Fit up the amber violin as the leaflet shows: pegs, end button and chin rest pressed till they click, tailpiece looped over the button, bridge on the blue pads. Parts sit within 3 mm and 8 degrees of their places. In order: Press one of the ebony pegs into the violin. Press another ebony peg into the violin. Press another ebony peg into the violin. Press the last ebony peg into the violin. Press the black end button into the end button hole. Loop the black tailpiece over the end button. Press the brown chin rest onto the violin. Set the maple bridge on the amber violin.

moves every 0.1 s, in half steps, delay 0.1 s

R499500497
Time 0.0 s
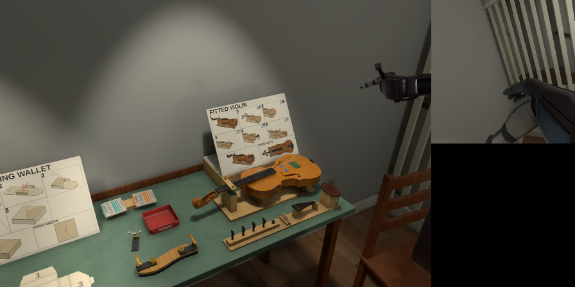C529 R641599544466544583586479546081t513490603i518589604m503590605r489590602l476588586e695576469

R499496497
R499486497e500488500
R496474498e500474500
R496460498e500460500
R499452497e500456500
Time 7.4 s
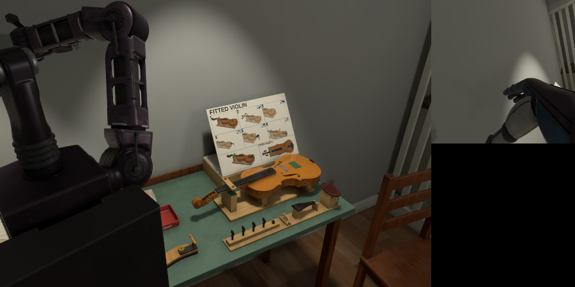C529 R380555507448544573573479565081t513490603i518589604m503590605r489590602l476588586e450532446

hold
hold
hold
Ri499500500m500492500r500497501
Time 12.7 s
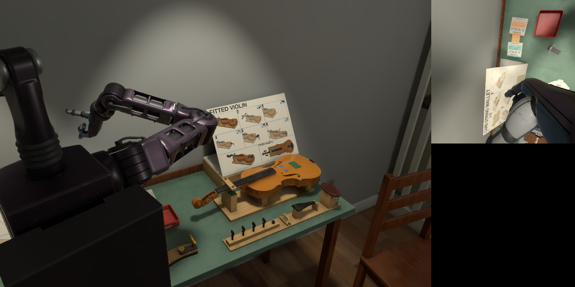C529 R388615491402513516515598513060t513489603i513588604m505537562r491533556l482532551e488609475

R485508486489496504500e490518502
R476510481483494507500e485528504
R471514477477492511500e481538502
R469518473471490513500e478546500
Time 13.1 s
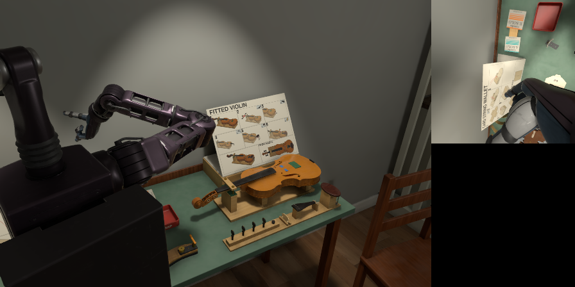C529 R384617487401509511510600502060t513489603i513588604m505537562r491533556l482532551e484614476

R469520469466490514500e478556496
R468522466459490520500e474568489
R472522471453492524500e478578480
R478524476447496525500e481588471
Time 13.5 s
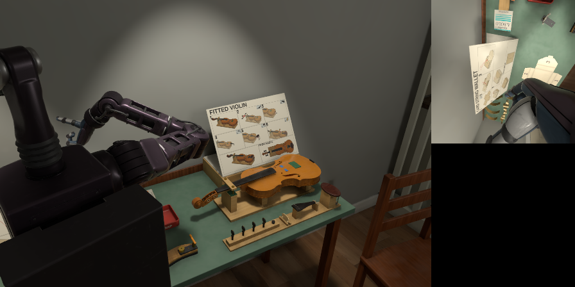C529 R378621481400499503498597475060t513489603i513588604m505537562r491533556l482532551e479627474

R488528483441500529500e484596456
R499532493436504531500e491602442
R515538505430510533500e497602425
R533548519430518534500e506600407
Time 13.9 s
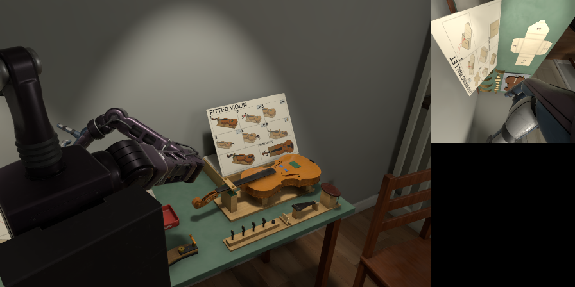C529 R378626481402481511479575437060t513489603i513588604m505537562r491533556l482532551e477647463

R556562532428526533500e515594389
R581576540428534533500e523584376
R606590543429542532500e531570361
R632604540430550528500e535554352
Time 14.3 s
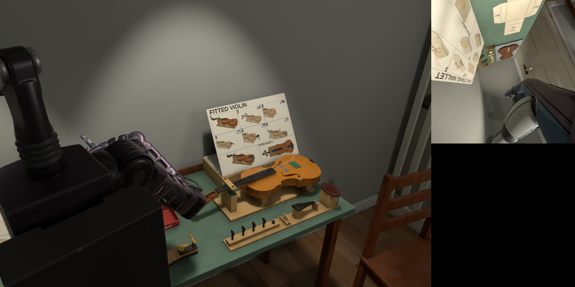C529 R394641490414473544450529419060t513489603i513588604m505537562r491533556l482532551e481663439

R657616530435556524500e536534346
R682620516439562519500
R701618494446564514500
R716610473452568507500
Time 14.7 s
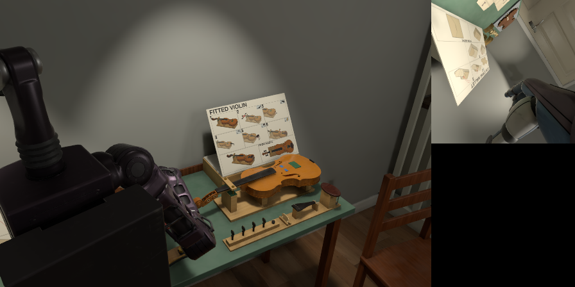C529 R430665495443490582419488443060t513489603i513588604m505537562r491533556l482532551e489667408

R722594451459566502500
R721574433465564498500
R712554419471562495500e520446383
R695532413478556491500
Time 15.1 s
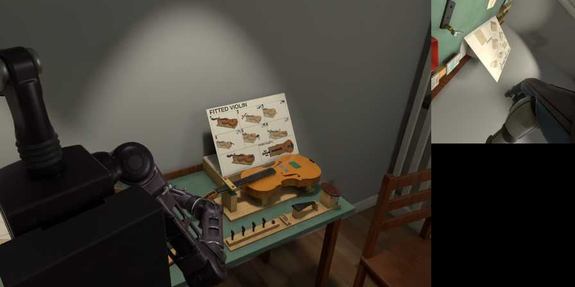C529 R471680485479511597404479482060t513489603i513588604m505537562r491533556l482532551e494659382

R673514411481550488500
R646500416486542488500
R619492427489536490500
R586488442493526492500
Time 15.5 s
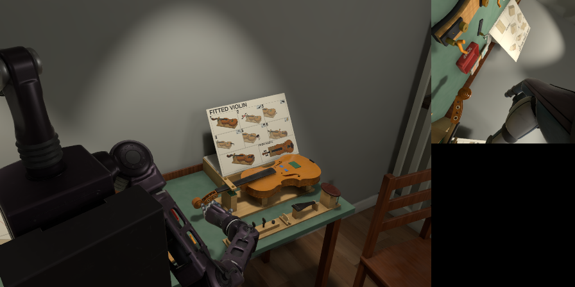C529 R506683467513524596402486516060t513489603i513588604m505537562r491533556l482532551e495649367

R557488461496518494500
R528492480498510495500
hold
hold
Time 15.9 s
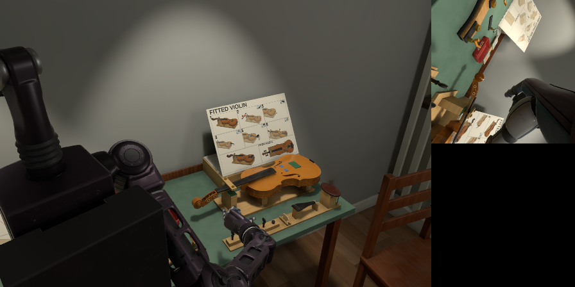C529 R518681460524526594404490527060t513489603i513588604m505537562r491533556l482532551e495646363

hold
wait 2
R495498502
hold
hold
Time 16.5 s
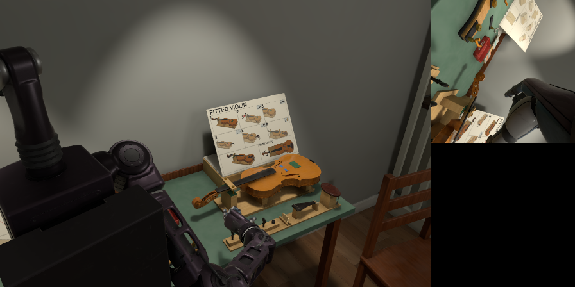C529 R517681460524526594404490528060t513489603i513588604m505537562r491533556l482532551e495646363

R497500501
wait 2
R495504502t500509501i500490501
R495510502t500512501i500488501
R494518504499498502500t500515501i500487501
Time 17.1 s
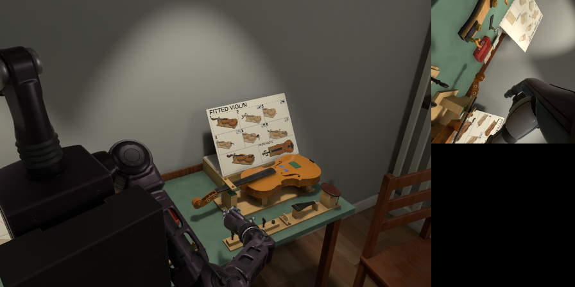C529 R517683461524526594404490527046t513499604i513577606m505537562r491533556l482532551e495646363

R491528505t500512500i500489500
R488536507499498502500t500512500i500489500
R488540507499498502500t500513500i500490500
R488540507t500511500i500490500
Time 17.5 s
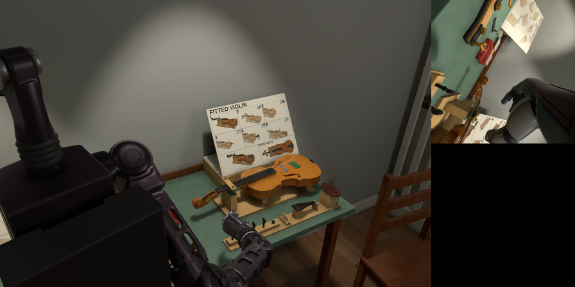C529 R515689462522526594404489526027t513512605i513566606m505537562r491533556l482532551e494650366

R488540507499498502500t500508500i500494500
R488542507497498501500t500502500i500495500
R488542505497498501500
R488542505499498502500t500504499i500493498r500500499l501500499
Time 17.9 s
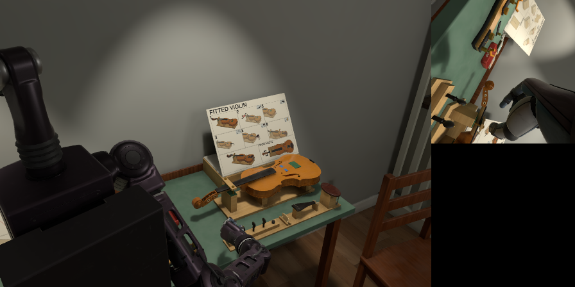C529 R514697463521527594404488525017t513518605i513559606m505537562r491533556l482532551e493654371

R489540508499498502500t500502500i500500499
R490536511i500501500
R493532514497500501500
R498528517r500500501
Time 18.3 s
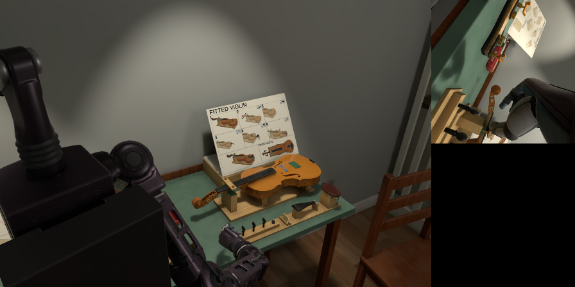C529 R512706465520528594404487524015t513520605i513559605m505537562r491533555l482532550e492657376

R500524522
R502522523
R502520523
R501518521500500500500
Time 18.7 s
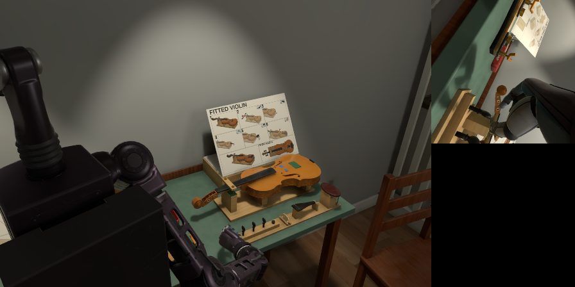C529 R513710470520528594404487524015t513520605i513559605m505537562r491533556l482532550e493660382

R500516518
R500512513
R500508509
hold
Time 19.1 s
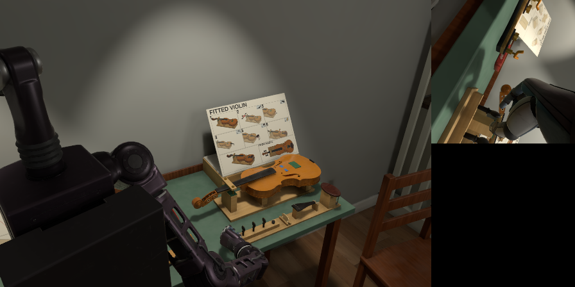C529 R513713472519528594404487524015t513520605i513559605m505537562r491533556l482532550e493661387

R497500501
hold
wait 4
R500500500
hold
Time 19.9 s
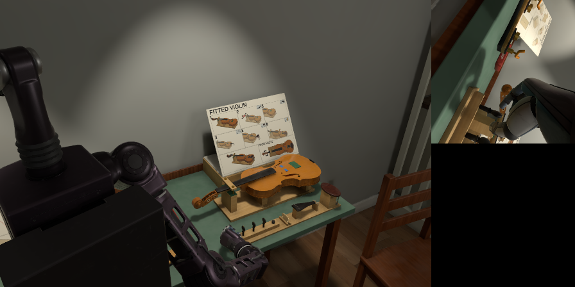C529 R514713472519528594404487524015t513520605i513559605m505537562r491533556l482532550e493661387

hold
hold
R496498498t500506500i500495500
hold
Ri500495500
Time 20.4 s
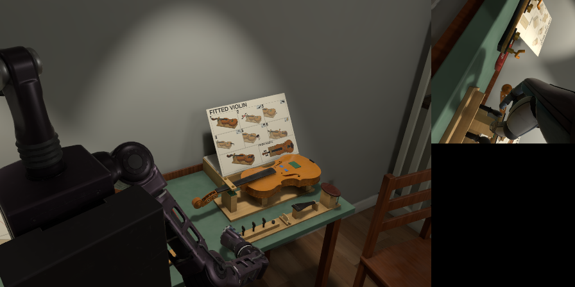C529 R514713472519528594404487524010t513524605i513556606m505537562r491533556l482532550e493661387

Rt500505500i500494500
Rt500505500i500495500
Rt500505500i501494500
Rt500505500i501494500
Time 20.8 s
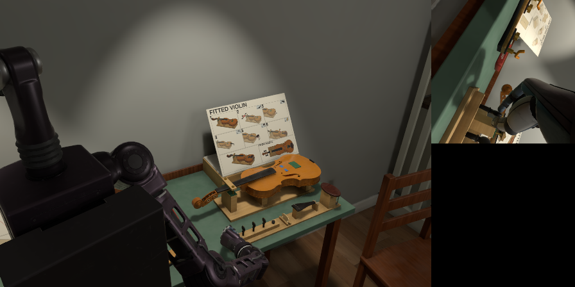C529 R514713472519528594404487524002t513529605i513550606m505537562r491533556l482532550e493661387

Rt500505500i501494500
Rt500503500
Rt500505498i500494497m500500499r500501499
Rt501507497i501493497m500500497r500500498l500500498
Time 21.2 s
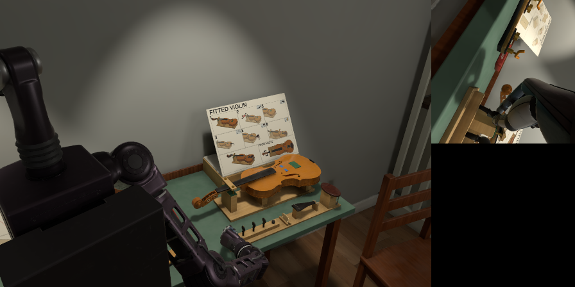C529 R514713472519528594404487524000t513531605i513547606m505537562r492534555l482532550e493661387

Rt500510497i501492497r500500497
Ri501491498m500500497
Rm500500497r500500498l501500498
Rt501508498i502490497r500500498
